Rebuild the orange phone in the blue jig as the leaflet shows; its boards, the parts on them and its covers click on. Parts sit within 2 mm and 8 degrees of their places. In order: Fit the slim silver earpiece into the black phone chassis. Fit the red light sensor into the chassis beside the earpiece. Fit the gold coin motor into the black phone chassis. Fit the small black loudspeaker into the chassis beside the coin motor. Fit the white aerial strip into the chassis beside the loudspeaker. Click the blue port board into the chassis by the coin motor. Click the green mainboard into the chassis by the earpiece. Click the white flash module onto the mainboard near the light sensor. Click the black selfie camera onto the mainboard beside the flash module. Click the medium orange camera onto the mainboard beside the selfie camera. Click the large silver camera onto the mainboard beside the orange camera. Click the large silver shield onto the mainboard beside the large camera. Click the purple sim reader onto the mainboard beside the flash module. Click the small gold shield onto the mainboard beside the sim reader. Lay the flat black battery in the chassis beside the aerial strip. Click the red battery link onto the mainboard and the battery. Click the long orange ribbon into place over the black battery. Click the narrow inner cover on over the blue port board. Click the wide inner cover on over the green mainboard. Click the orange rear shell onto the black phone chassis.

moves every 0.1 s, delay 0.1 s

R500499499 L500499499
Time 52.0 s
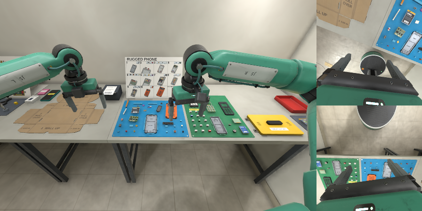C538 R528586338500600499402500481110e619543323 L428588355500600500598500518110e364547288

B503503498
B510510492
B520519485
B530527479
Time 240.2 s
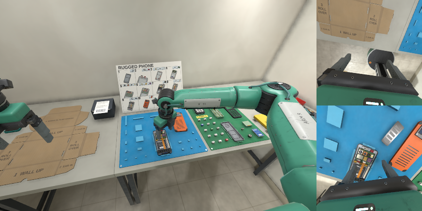C538 R510632360500600500562501579076e599563336 L403581307500600500598500518110e340551242

R503500546500464500500
R502502542501467500500
R502504533501474500500
R502506523501481500500
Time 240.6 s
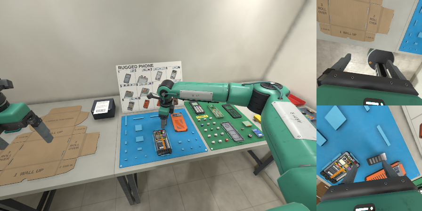C538 R511633378500600499518501598076e594564338 L403581307500600500598500518110e340551242

R502506512501489500500
R501504504
R500502500
hold
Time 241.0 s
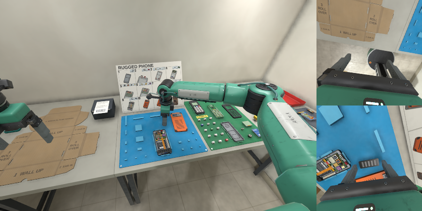C538 R512635382500600500509500600076e593565339 L403581307500600500598500518110e340551242

hold
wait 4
R501500499500500501493
R501502499
R501504499
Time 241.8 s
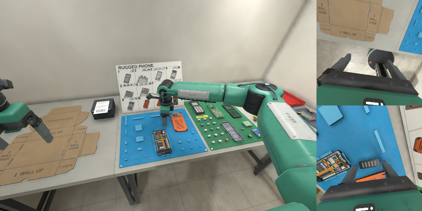C538 R512635382500600500509500600075e593565339 L403581307500600500598500518110e341551242

R501505500
R501504499
R501503499
hold
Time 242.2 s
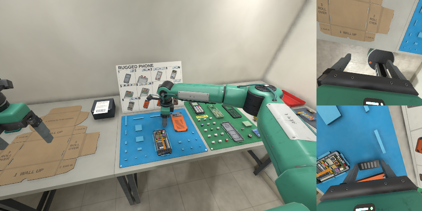C538 R512638382499600500509500600069e593567339 L403581307500600500598500518110e340551242

hold
R500499499500500500490
hold
hold
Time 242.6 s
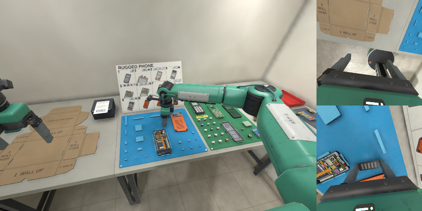C538 R512638382499600500509500600063e593567339 L403581307500600500598500518110e340551242

hold
R501499499500500500494
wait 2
R501497498500501500500
R500495496500504500500
R499492491500511500500
R498490486500518500500
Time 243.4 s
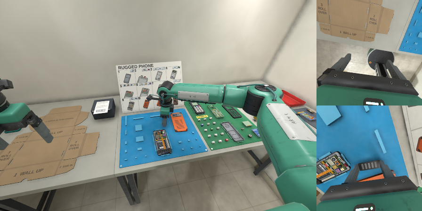C538 R511637381500600500514500599063e593566339 L403581307500600500598500518110e340551242

R497490480500525500500e501493500
R495493476500531500500
R495496474500534500500
R495499474500535500500
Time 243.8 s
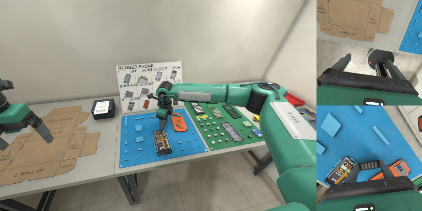C538 R509634372500600500552500585063e595564338 L403582307500600500598500518110e340551242

R495500474500535500500
R495500473500535500500
R495500475500533500500
R496500478500530500500
